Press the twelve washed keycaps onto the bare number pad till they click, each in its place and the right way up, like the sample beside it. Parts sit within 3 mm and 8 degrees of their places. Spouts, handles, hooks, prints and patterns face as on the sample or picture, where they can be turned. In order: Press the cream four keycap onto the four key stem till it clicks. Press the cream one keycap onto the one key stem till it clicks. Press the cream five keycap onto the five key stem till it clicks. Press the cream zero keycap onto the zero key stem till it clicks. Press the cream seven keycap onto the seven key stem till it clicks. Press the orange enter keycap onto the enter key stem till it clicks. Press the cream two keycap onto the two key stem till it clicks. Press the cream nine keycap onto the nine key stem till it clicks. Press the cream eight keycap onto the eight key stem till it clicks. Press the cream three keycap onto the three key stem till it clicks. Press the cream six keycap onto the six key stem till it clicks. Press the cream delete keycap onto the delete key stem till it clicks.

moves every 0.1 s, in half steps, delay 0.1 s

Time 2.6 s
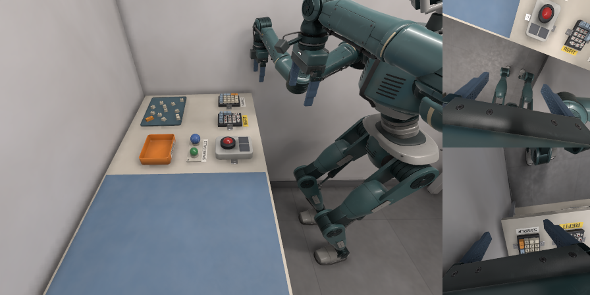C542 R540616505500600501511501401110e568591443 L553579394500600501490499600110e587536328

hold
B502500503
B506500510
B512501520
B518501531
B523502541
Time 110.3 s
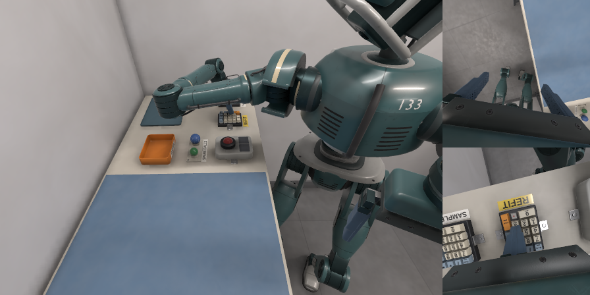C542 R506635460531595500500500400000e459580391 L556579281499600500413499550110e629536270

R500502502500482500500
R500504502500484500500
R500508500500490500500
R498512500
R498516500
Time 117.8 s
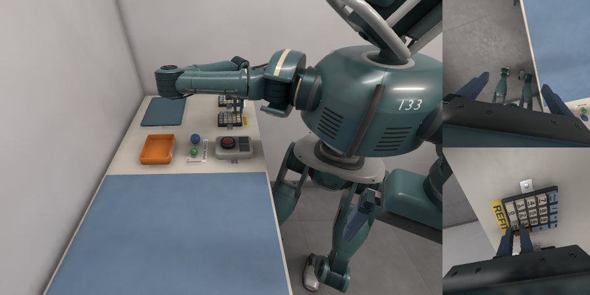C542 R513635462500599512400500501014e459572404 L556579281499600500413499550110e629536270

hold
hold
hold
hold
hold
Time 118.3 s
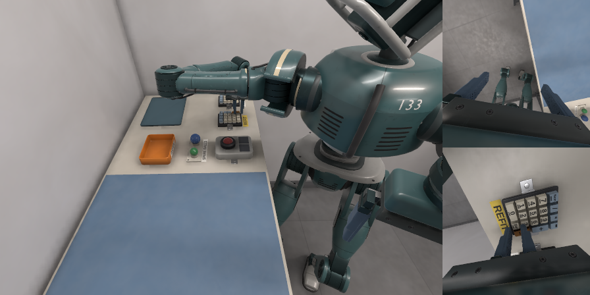C542 R513635462500599512400500501019e459572404 L556579281499600500413499550110e629536270

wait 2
R498498500
R498494502500500500497
R500494502
R502496502500500500484
hold
R500502500
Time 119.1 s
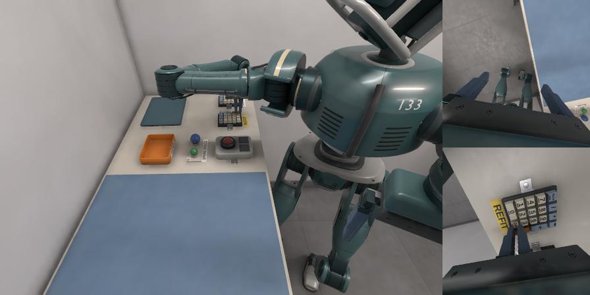C542 R513634462500599512400500501003e459572404 L556579281499600500413499550110e629536270

R500508500
R500514500
R500516500
R500520498
hold
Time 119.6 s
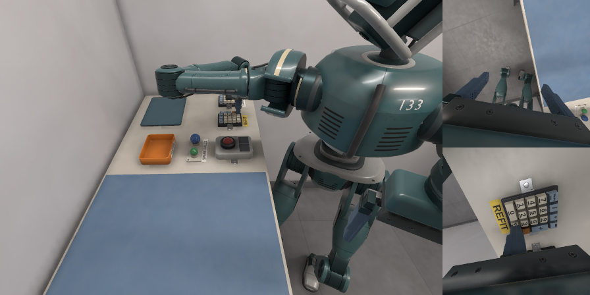C542 R513635462500599513400500501000e459571405 L556579281499600500413499550110e629536270

hold
R500512500
R500502500500500500524
R500482498
R502462498498500500540
R504446492496500500534
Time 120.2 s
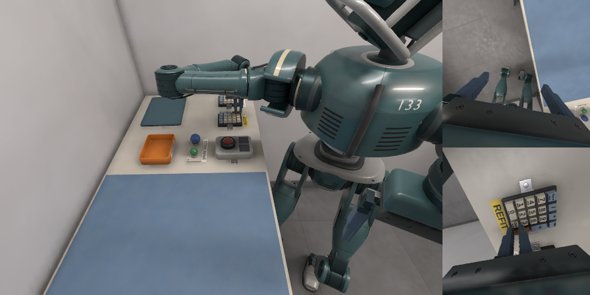C542 R513633462500599512400500501015e459572404 L556579281499600500413499550110e629536270

R504444488494500500540e500510500
R504444480490500500538
R504444478490500500540
R506446476490500500540
R504450476490500500540
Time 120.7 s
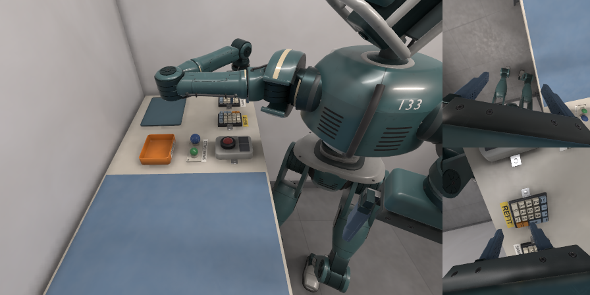C542 R514617457500600504400500501065e459573405 L556579281499600500413499550110e629536270

R504462482492500500540
R502476490494500502536
R502488496
R500496498
hold
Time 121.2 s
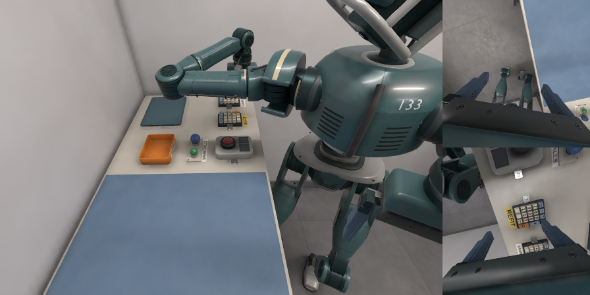C542 R515611454500600500400500501105e459573407 L556579281499600500413499550110e629536270

hold
hold
hold
hold
hold
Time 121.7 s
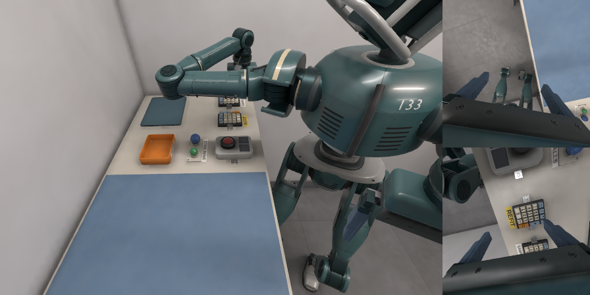C542 R515611454500600500400500501110e459573407 L556579281499600500413499550110e629536270

hold
hold
hold
hold
hold
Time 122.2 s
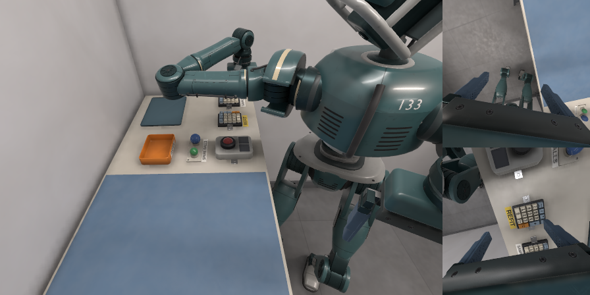C542 R515611454500600500400500501110e459573407 L556579281499600500413499550110e629536270

done
